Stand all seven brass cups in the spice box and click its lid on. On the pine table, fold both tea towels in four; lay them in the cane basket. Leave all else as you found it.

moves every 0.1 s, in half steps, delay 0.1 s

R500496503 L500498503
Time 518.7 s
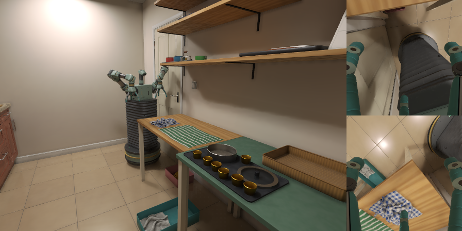C513 R385576752500600500563500578142t500418647i571541647m429541647e324506786 L458575837500600500437500422142t500582647i571459647m429459647e471490901

B500499500
B499495502
B497490503
B496485505
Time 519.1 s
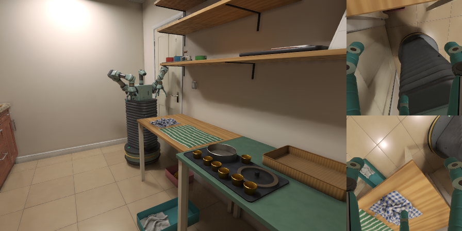C513 R385576751500600500562500578142t500418647i571541647m429541647e323506785 L458575836500600500438500422142t500582647i571459647m429459647e469490900

B495480506
B494475508
B492470509
B491465511
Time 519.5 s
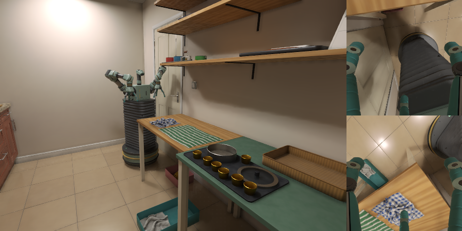C513 R379576745500600500561500579142t500418647i571541647m429541647e317506777 L450575831500600500439500421142t500582647i571459647m429459647e461490896

R497498503 B490461512
B490458513
B489454514
B488450516
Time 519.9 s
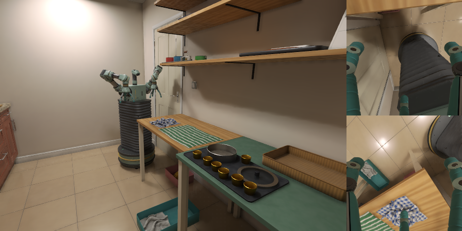C513 R370576734500600500558500582142t500418647i571541647m429541647e307506763 L438575822500600500442500418142t500582647i571459647m429459647e446490887

B487446517
B486443517
B485441518
B485439519
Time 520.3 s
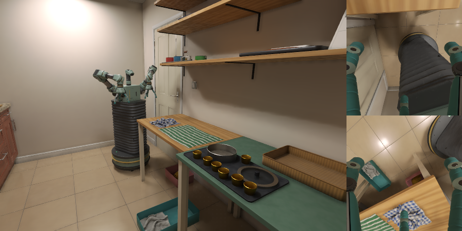C513 R359576718500600500553500585142t500418647i571541647m429541647e294506744 L422575810500600500447500415142t500582647i571459647m429459647e427490875

B485437520
B485435520
B484434520
B484433521
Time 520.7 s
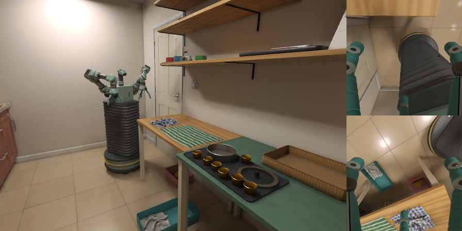C513 R348576699500600500548500588142t500418647i571541647m429541647e282506721 L405575795500600500452500412142t500582647i571459647m429459647e406490860

B484432521
B484432521
B483433521
B484433521
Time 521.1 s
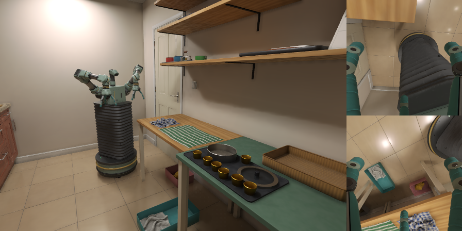C513 R337576678500600500542500591142t500418647i571541647m429541647e269506697 L388575777500600500458500409142t500582647i571459647m429459647e385490843

B484434520
B485436520
B485438520
B485439519
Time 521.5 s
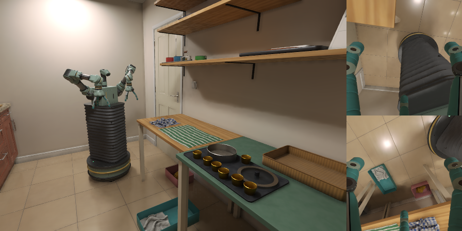C513 R328576658500600500537500593142t500418647i571541647m429541647e260506672 L373575760500600500463500407142t500582647i571459647m429459647e365490826

B486442518
B487445517
B487448516
L500498504 B488452515
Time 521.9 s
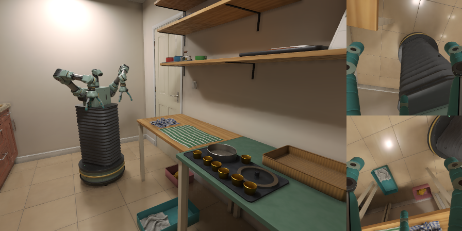C513 R321576640500600500532500595142t500418647i571541647m429541647e252506651 L360575745500600500468500405142t500582647i571459647m429459647e350490810

B489456514
B490459512
B491463511
B492468510
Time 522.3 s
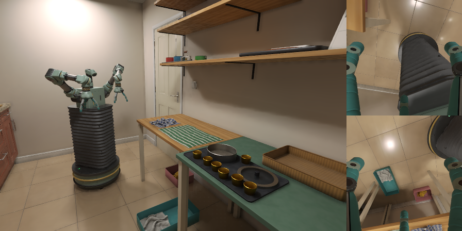C513 R316576627500600500528500596142t500418647i571541647m429541647e247506635 L352575733500600500472500404142t500582647i571459647m429459647e339490797

B493473509
B494478507
B495482505
B497487504
